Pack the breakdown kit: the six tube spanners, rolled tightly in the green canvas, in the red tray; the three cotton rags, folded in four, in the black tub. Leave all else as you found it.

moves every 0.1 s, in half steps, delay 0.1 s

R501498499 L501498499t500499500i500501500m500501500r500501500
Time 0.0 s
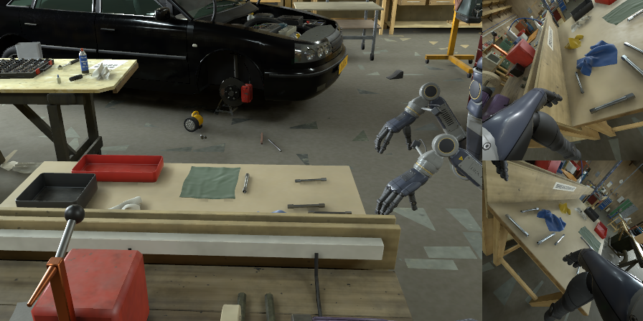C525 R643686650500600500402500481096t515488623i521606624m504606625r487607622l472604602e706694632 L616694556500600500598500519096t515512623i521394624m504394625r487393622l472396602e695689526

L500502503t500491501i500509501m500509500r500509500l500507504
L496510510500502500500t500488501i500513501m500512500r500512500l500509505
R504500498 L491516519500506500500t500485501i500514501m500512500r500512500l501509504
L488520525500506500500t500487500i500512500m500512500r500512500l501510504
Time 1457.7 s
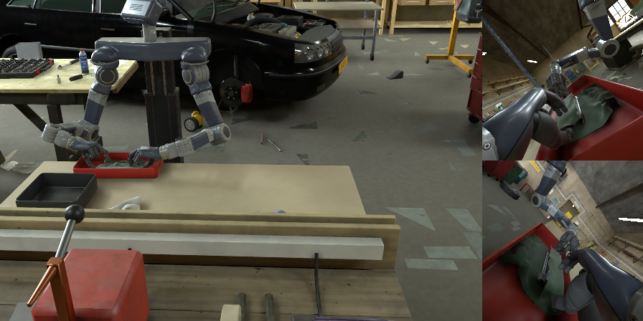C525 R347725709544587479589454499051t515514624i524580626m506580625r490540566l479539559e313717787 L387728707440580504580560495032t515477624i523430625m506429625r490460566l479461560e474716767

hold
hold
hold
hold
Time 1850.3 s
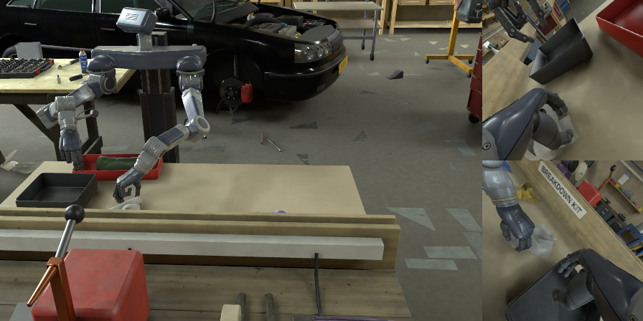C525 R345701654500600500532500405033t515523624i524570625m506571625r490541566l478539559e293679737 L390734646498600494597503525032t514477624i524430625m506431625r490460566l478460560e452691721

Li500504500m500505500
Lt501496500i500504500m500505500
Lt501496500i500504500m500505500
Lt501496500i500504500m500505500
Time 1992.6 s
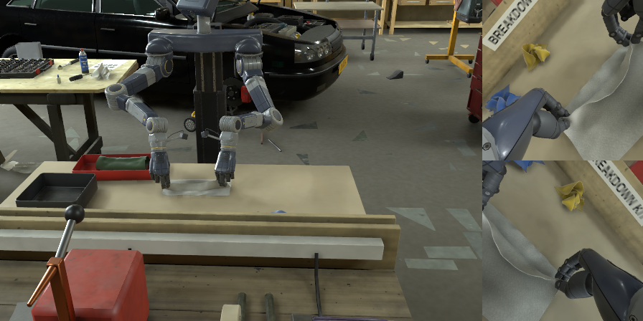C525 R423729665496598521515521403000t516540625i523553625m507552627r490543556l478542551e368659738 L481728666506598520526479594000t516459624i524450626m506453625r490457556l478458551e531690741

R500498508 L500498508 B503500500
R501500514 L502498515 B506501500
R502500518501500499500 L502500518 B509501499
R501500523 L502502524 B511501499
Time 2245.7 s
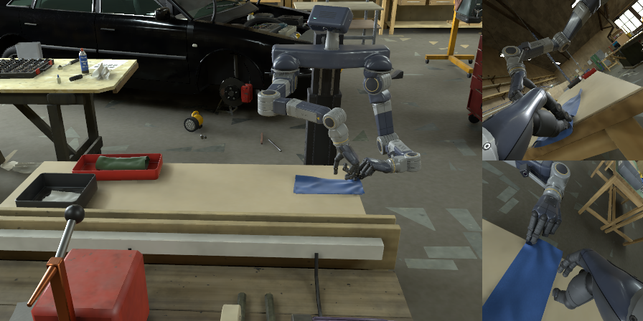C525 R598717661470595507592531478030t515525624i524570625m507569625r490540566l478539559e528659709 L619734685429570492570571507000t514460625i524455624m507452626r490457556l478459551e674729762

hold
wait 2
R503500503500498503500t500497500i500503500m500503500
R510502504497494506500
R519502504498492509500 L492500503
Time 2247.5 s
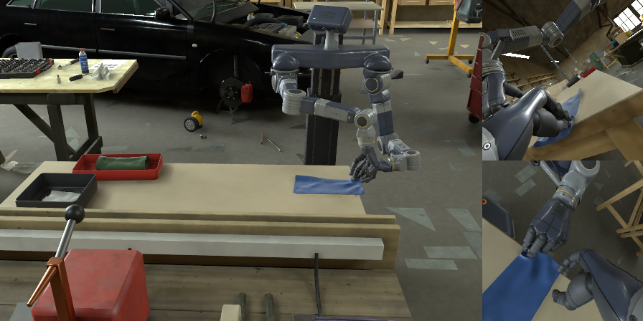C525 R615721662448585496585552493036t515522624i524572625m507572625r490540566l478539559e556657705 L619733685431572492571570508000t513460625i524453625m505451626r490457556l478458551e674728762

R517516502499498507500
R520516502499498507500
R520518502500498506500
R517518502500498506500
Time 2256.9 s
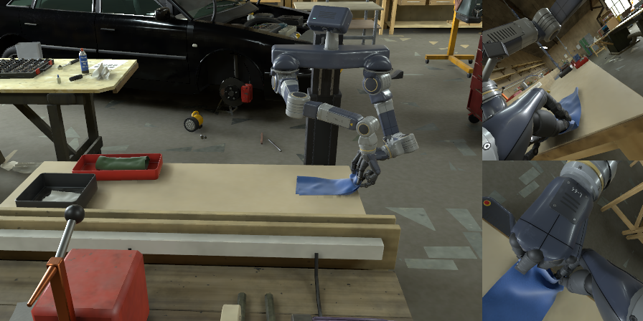C525 R615726662450586499586550495000t512550623i526551626m506563624r489543556l478542551e555660705 L616725685448585494585552509000t512459625i524453625m507450627r490457556l478458551e679726755

R493492502 L496492502501500496500t505472487i496511495m498516490
R496494502501500496500 Lt505478491i498508496m500513492
Ri493484493 Lt504484494i499505498m500510494
L499498504m499510495
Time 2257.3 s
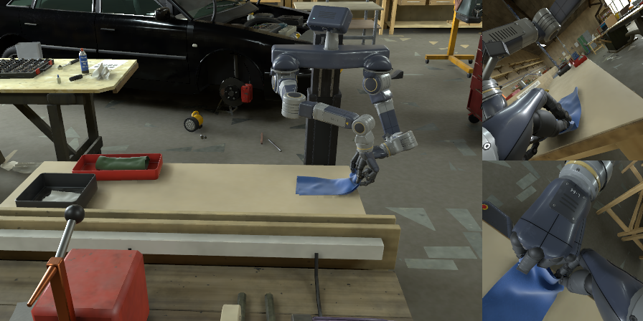C525 R614725662453588499588547495000t512551623i526551626m506563624r489543556l478542551e553660705 L616724685450586495586551510000t513459625i524453625m508450627r490457556l478458551e680725754

L499498504t504482493i497506497m497512494
Rt507524488i495481492m500491496 Lt504479492i496508497m498513493
Lt505476490i496509496m499514492
Lt505483494i498506498m503511494
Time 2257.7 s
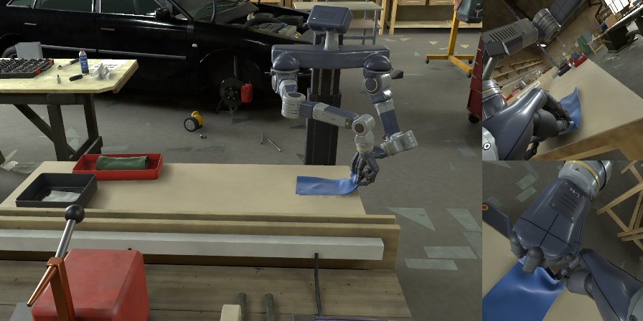C525 R614725662453588499588547495000t511551623i524551626m506563624r489543556l478542551e553660705 L616724685450586495586551510000t511459625i523454624m503450627r490457556l478458551e680725754

Lt505485495i499505498m502510495
Rt507525488 Lt505482493i498506497m499512493
Lt505478492i497507497m497513493
Lt505476490i497508496m497514492
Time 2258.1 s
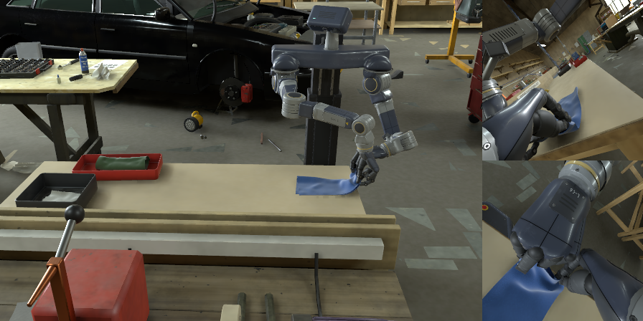C525 R614725662453588499588547495000t511551623i524551626m506563624r489543556l478542551e553660705 L616724685450586494586551510000t513459625i523455624m509450627r490457556l478458551e680725754

Rm500490496 Lt505473488i497509496m496515491
Lt505471486i496511495m496516490
Lt506469486m496517490
Lt507471487i496509496
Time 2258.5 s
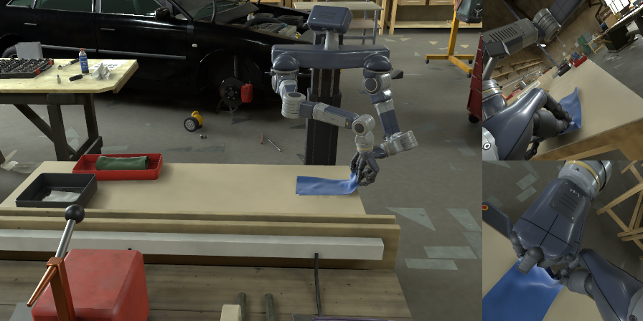C525 R614725662453588499588547495000t511551623i524551626m506563624r489543556l478542551e553660705 L616724685450586495586551510000t511459625i521455624m506450627r490457556l478458551e680725754

Lt507472487i498510495
Lt507470486i497511495
Li495508496
R494496500498500496500 L494496503498498496500
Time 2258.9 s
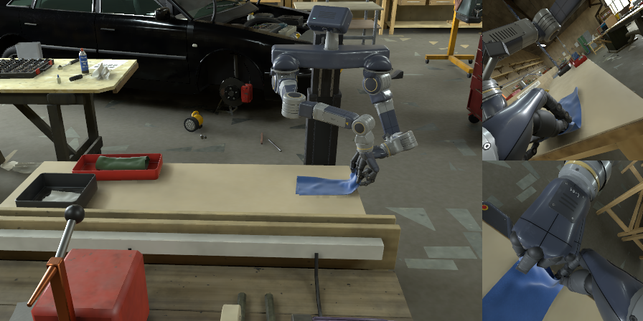C525 R614725662453588499588547495000t511551623i524551626m506563624r489543556l478542551e553660705 L616724685450586495586551510000t511459625i523456623m507450627r490457556l478458551e680725754

R487490502498500493500 L487490505498496493500i496509496
R482484502500500489500 L482484508497496489500
R475478501501502484500e452496502 L478480507495496487500
R473476500501502482500e448496503 L475480507494494486500
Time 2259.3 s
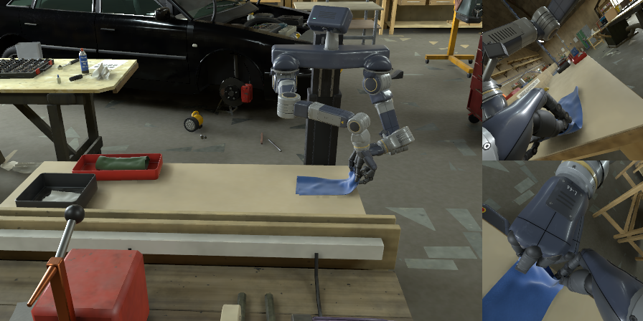C525 R612722662460592499592540494000t511551623i524551626m506563624r489543556l478542551e545660705 L613721685456589491589545511000t511458625i524457623m507450627r490457556l478458551e680724752

R472476498502500480500 L473480508494494486500
R472478501502500480500 L472478510495494485500
R470480500501500482500 L471480508495494485500e512482473
R470480500501500482500 L471482508497496486500
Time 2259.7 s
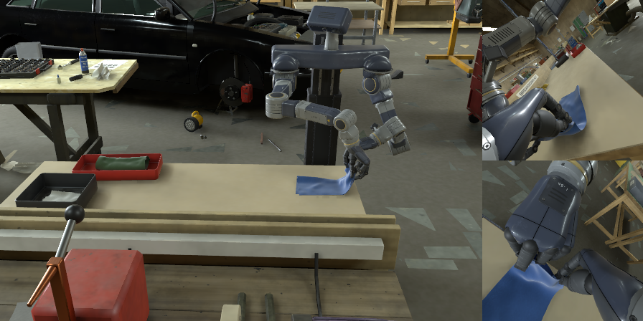C525 R607718663474596500596526495000t511551623i524551626m506563624r489543556l478542551e533661707 L608717686467593485593535513000t511458625i524457623m507449627r490457556l478458551e682722747

R467482500499500483500 L472482507499498486500
R467484500499500483500 L469484507502500483500
R467484500499500480500 L469484507504500484500
R467486500499500480500 L469486507504500484500
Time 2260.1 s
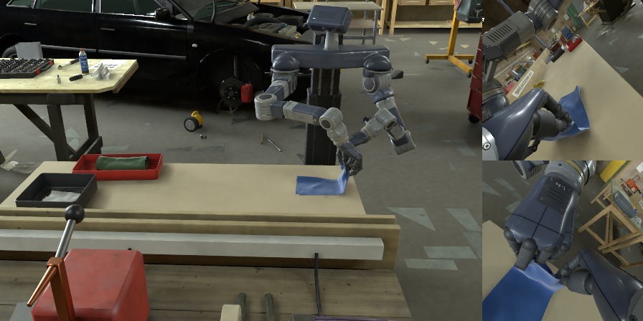C525 R601714663487599500599513495000t511551623i524551626m506563624r489543556l478542551e523664711 L602714686478596486596524514000t511458625i524457623m507449627r490457556l478458551e683716737

R466488501498500482500i494482492 L469488507504500484500
R466490501498500482500 L469490507504500484500
R467492500498500482500 L469492507501500484500
R469492501498500482500e470522521 L469494507501500484500
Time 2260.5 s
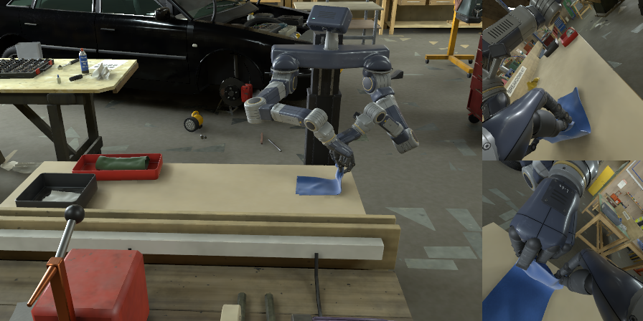C525 R594713663501600499600499494000t512551623i526550626m506563624r489543556l478542551e514670716 L596712686489599487598513515000t511458625i524457623m507449627r490457556l478458551e680710727

R470494503498500482500e468518522 L472494507504500484500
R469494501499500480500e473526524 L472496507504500484500
R469496501501500482500 L472498507502500483500
R469498501499500483500 L470498505502500483500
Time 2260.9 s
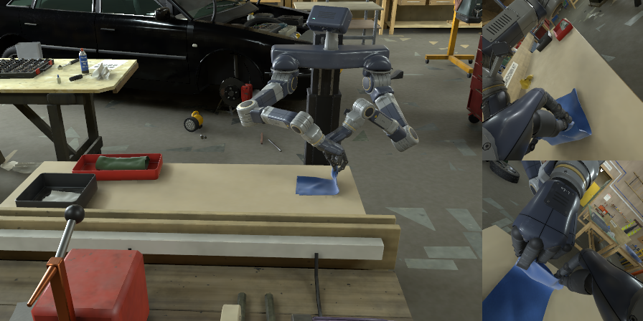C525 R589712663515599499599485494000t512551623i526550626m506563624r489543556l478542551e507675721 L590711687501599489599501515000t511458625i524457623m507449627r490457556l478458551e675703718

R470500503498500482500 L470500505504500484500
R469502501498500482500 L469500507504500484500
R469502501498500482500 L471502508502500483500
R469506501498500482500 L469504507502500483500
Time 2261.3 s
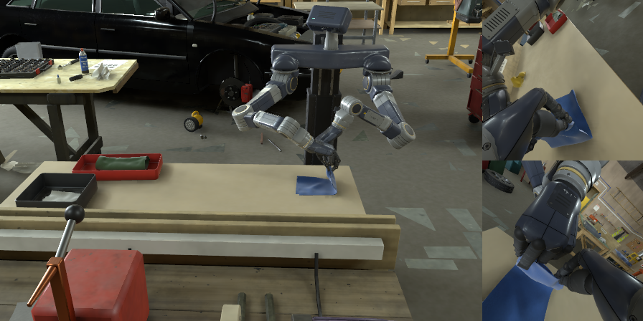C525 R583712664528596498596472494000t512551623i526550626m506563624r489543556l478542551e503682727 L584712687513599491598488515000t511458624i524457623m507449627r490457556l478458551e667696711

R467508500498500485500 L469508507502500483500
R467510500498500485500e492520520 L468510506502500483500
R469510501498500485500 L468512506502498483500
R469510501499500486500 L471512508502500483500
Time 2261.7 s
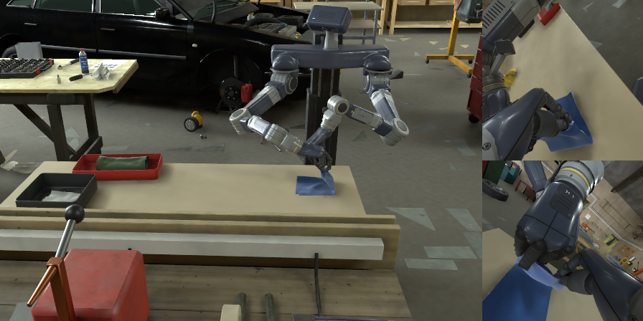C525 R576714664539592497592461495000t512551623i526550626m506563624r489543556l478542551e501688733 L577714687526596493596475515000t511458624i524457623m507449628r490457556l478458551e657691707

R472510501499500486500 L473512508504500484500
R477508501498500490500 L479508505502500489500
R485506502498500493500 L485506505501500490500
R492502500 L492502506
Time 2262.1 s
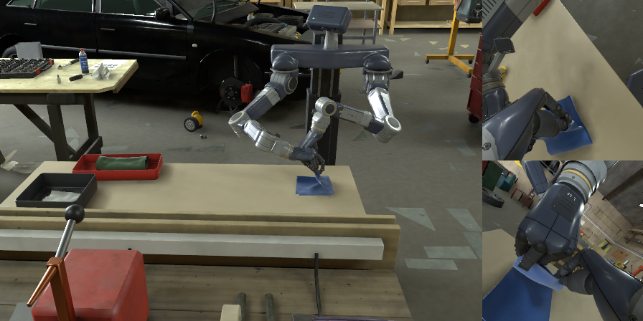C525 R571716664546589497588454495000t512551623i526550626m506564624r489543556l478542551e501692736 L573716688535593495593466514000t511458624i524457623m507449628r490457556l478458551e649687705

hold
Lm497519489
hold
hold
R496502499500500497500 L497504506500500497500
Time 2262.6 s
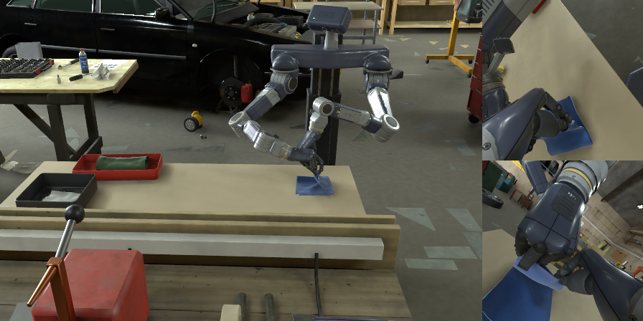C525 R571717664547588497588453495000t512551623i526550626m506564624r489543556l478542551e501692736 L572716688536593494593465514000t512458624i524457623m507449628r490457556l478458551e649687705

R491506498500500494500 L493508505500500494500
R487510496500500494500 L487512505500500492500
R484512496500500494500 L485514505500502489500
R481512496498500493500 L485516505500502489500
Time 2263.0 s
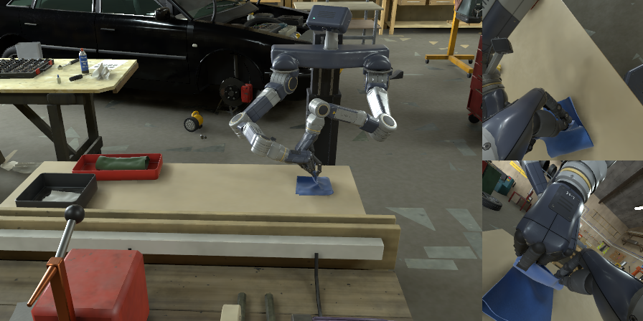C525 R569719664550586498586450495000t512551623i526550626m506564624r489543556l478542551e502694737 L570719687541591494590460514000t512458624i524457623m507449628r490457556l478458551e644685705

R481512496498500493500 L485516505500502489500
R484512496498500493500 L486516506498502487500
R484514496498502493500 L486516506498502487500
R484514496498502493500 L486516506500500489500
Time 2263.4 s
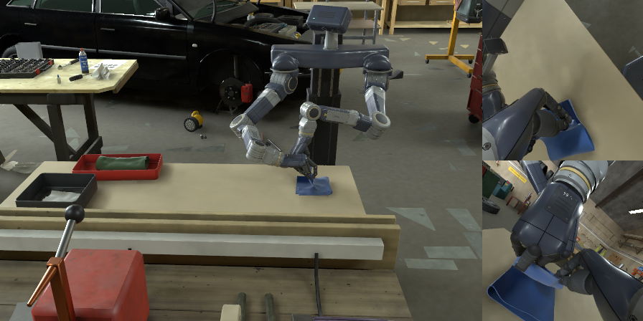C525 R565722664555584497583445495000t512551623i526550626m506564624r489543556l478542551e503696738 L567722687549587492587452513000t511458624i524457623m507448628r490457556l478458551e637683706

R483514498500500494500 L486516506501500490500
R486514498498500496500 L488518508501500490500
R487516496498500496500 L488518508501500490500
R486516498500500494500 L488520508501500490500
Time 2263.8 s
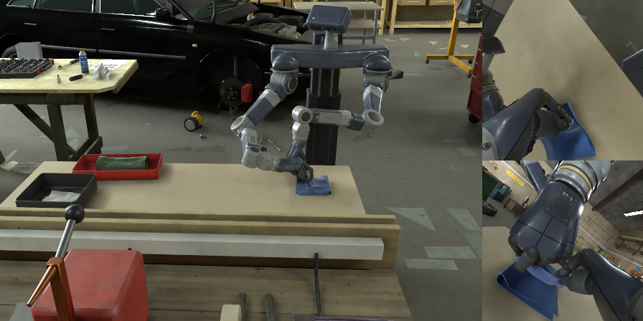C525 R562726663558581497581442495000t512551623i526550626m506564624r489543556l478542551e504698738 L564726687556583493583445513000t511458624i524457623m507448628r490457556l478458551e631681707

R487516499500500494500e504500496 L488520508502500491500
R490516499498500496500e501500496 L490518507503500494500e478492507
R493514499497502497500e503500494 L493516507
R496510499497502497500e504500496 L496510507
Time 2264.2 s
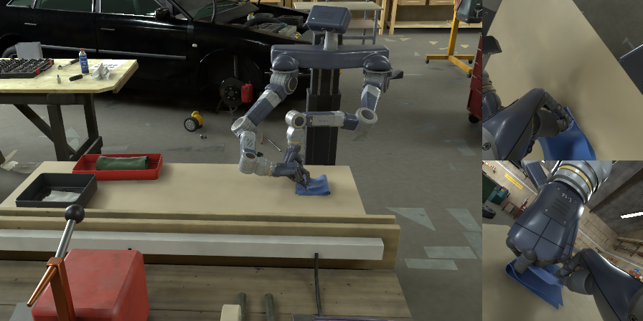C525 R559730664561579497579439495000t512551623i526550626m506564624r489543556l478542551e504699738 L561730687560580493580441512000t511458624i524457623m507448628r490457556l478458551e626680709

R496506499e507500493 L499508507
R499502499
R501498499500500500500
hold
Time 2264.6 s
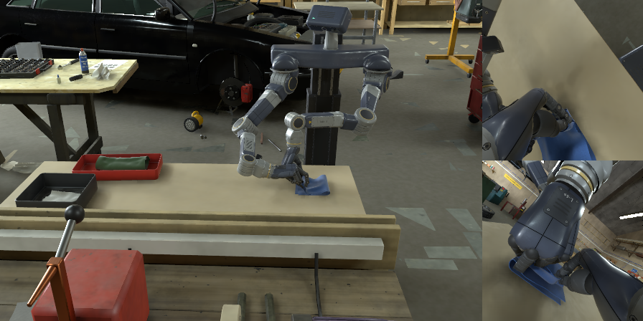C525 R559731664561579497579438495000t512551623i526550626m506564624r489543556l478542551e505699738 L561731687559580493580441512000t511458624i524457623m507448628r490457556l478458551e626680709

hold
hold
R503498503500500500500 L501498501500500500500
hold
R501498501 L502498504
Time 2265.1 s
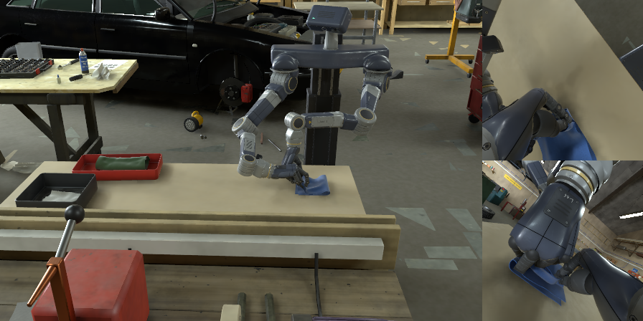C525 R559731664561579497579439495000t512551623i526550626m506564624r489543556l478542551e505699739 L561731687560580493580441512000t511458624i524457623m508449628r490457556l478458551e626680709

hold
hold
R503498503 L501498501
hold
R501498501
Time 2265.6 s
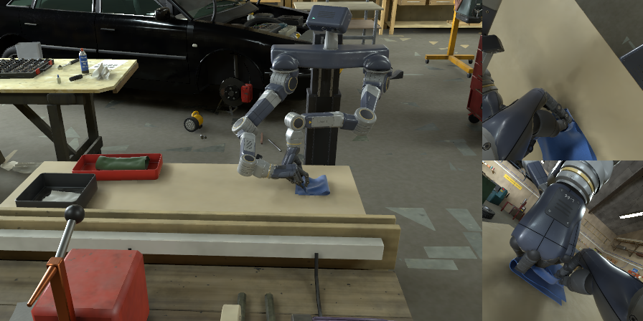C525 R559731664561579497579439495000t512551623i526550626m506564624r489543556l478542551e505699739 L561731687560580493580441512000t511458624i524457623m508449628r490457556l478458551e626680709

hold
R503498503
hold
hold
R501498501
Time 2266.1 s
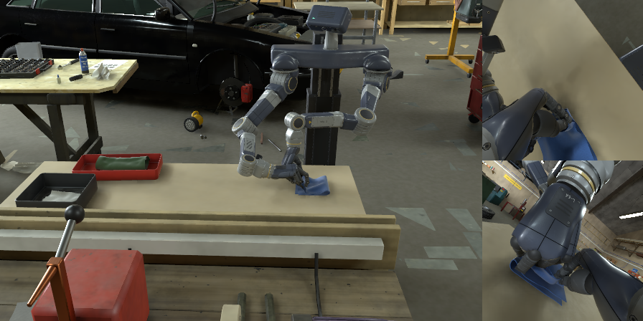C525 R559731664562579497579438495000t512551623i526550626m506564624r489543556l478542551e505699739 L561731687559580493580441512000t511458624i524457623m508449628r490457556l478458551e626680709

hold
R500498500t506522490i494486494m500490496 L503500503t507474488i496506497m497516490
R500496497t505506496i497497498m500493498r500500502l501499503 L502500507t505488494i498497500m498505495r500502503l501502504
R501496496499500499500t503488501i497507500m500496501r500499505l501497505 L502500510t504504499i500488502m499494497r500501505l501504505
Rt503482501i497511500m500498501r500498505l500498504 Lt504510500i500488501m500491498r500502506l501502507
Rt503481502i498511500m500499501r500499504l500499503 Lt505512501i501484501m500492498l500501505
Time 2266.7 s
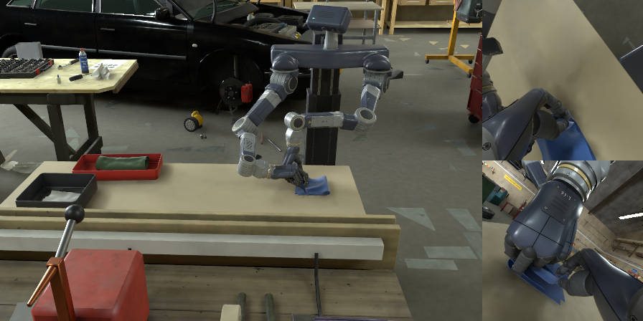C525 R559731663562578496578438495002t514541624i525556626m506561625r490542561l479539555e505699738 L561731688559580493580441512001t513461623i523447625m506443625r490459561l479461556e626681709

Ri498507499 Lt503510501r500500502
Rt500496500i499502500r500500502l500500502 Lt501503500i500495500m500499500r500500502l500500502
Rt500501500i500499500r500500502 Li500501500r500500502
Rl500500502 Lt500495499i500502500r500501502
Rr500500502 Lt500489498i499504499m500503499r500500499l500500498
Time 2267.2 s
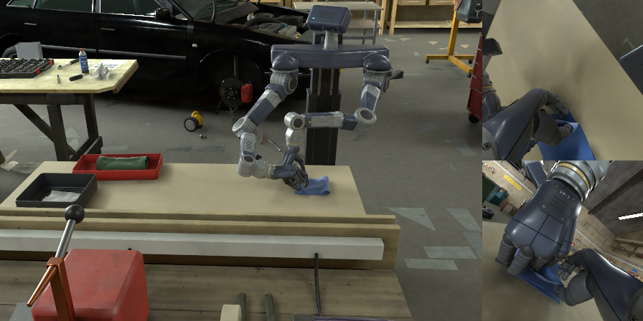C525 R559731663562578496578438495016t515531625i523562625m506561626r490542564l478539558e505699738 L561731688560580493580441512015t516469624i524438625m507438625r490459565l479461560e626681709

Rr500499501 L501500501t501483495i499506498m499506497r500500497l501500497
R500498503l501500501 Li499506498
Rr500499501 Lt500494498i500503499m500503499r500500497l501499497
Lt500500501i500501500m500500501r500500497
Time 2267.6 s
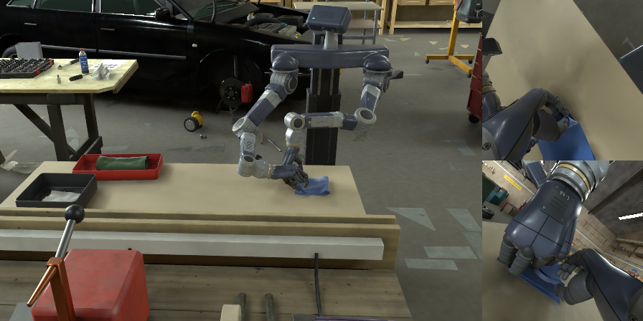C525 R559731663562578497578438495015t515532625i524562625m506561626r490541565l479539559e505699738 L561731688560580493580441512000t516456621i523442624m506443623r490460562l479461557e626681709

Lt500502501i500500501m500499501l500500498
L501498501t500503502r500499497l500500498
Lt499503501r500499498
Lt499503501m500500501r500499500l500499499
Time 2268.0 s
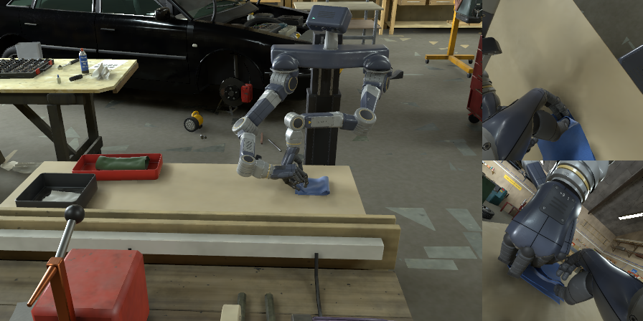C525 R558731663562578497578438495015t515532625i524562625m506561626r490540566l479539560e505699738 L560731688560580493580441512001t516459623i523442625m506442624r490459559l479460554e626681709

Li500499500r500500502l500500501
Lt500502501m500499501r499500503l500500502
Lt500502501r500500503l500501502
R506498503 L506498503r500500503l500500502
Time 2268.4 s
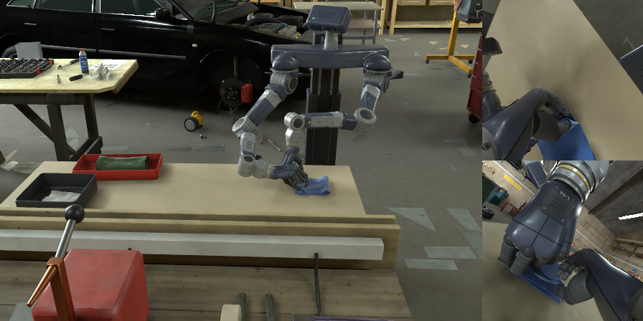C525 R558731663562578497578438495015t515532625i524562625m506561626r490540566l479539560e505699738 L560731688560580493580441512005t515462624i523441625m506441625r490459561l478460555e626681709

Ll501500502
R506498503 Lt500501500
Lr500500501
Ll500500501
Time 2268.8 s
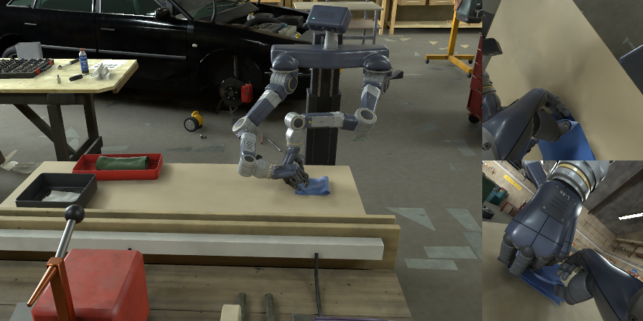C525 R559731663562578497578438495015t515532625i524562625m506561626r490540566l479539560e505699738 L561731688560580493580441512007t515463624i523441625m506441625r490459564l479460557e626681709

Lr500501501
R497498503 L499498501
R492498503 L493496502
R486498501 L489494503
R483496501 L485492505500500500500
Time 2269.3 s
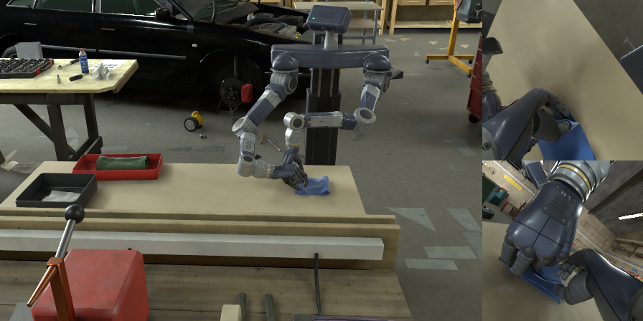C525 R557731663562578496578438495015t515532625i524562625m506561626r490540566l479539560e505699738 L559731688560580493580441512007t515463624i523441625m506441625r490460564l479460558e624680709

R482494502 L483490504
R480492501 L483488506r500500501
R483490501 L486486506
R486488501 L489484506t500503500i501499500m500499500r500500502l500500501
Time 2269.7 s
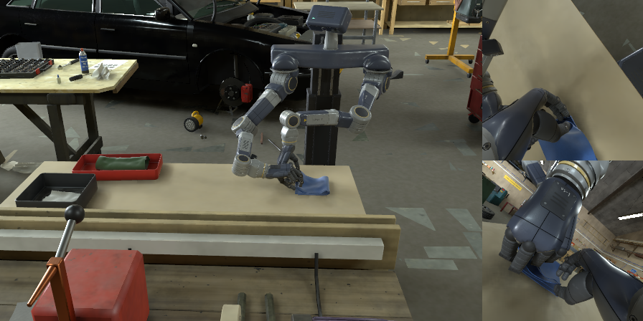C525 R553729663562578496578438495015t515532625i524562625m506561626r490540566l479539560e504697737 L555728689560580494580441512007t515463624i523441625m506441625r490460565l479460558e620678711

R487484499 L490482507t500505500i501498500m500498500
R491480498 L493482507
R494478497 L496480507l500501501
R496478499 L499480507
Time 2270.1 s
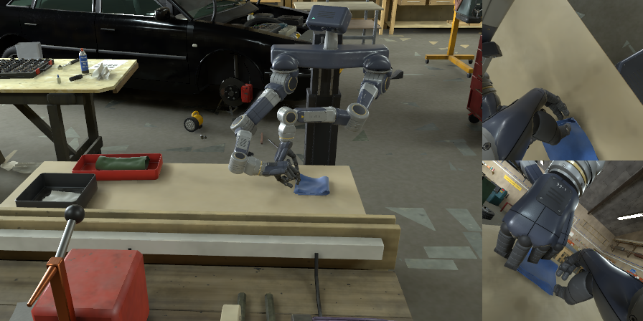C525 R550726662562578496578438495015t515532625i524562625m506561626r490540566l479539560e503696737 L553725690560580494580441512013t515468624i524439625m506439625r490460566l479461559e618676711

R497478500 L499480507
R499480499 L500482506
R500484500 L500486506
R501488501e496488496 L502490504
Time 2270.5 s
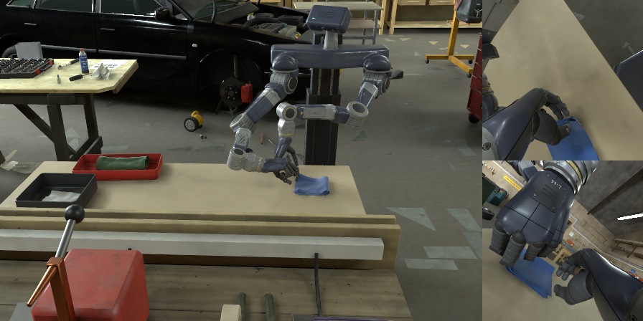C525 R549722661562578497578438495015t515532625i524562625m506561626r490540566l479539560e502694736 L553721691560580493580441512014t515468624i524439625m506439625r490460566l478461560e618674711

R501492501
hold
hold
R506494500500500506500t500495500i500505500m500505500 L513486509502496507500
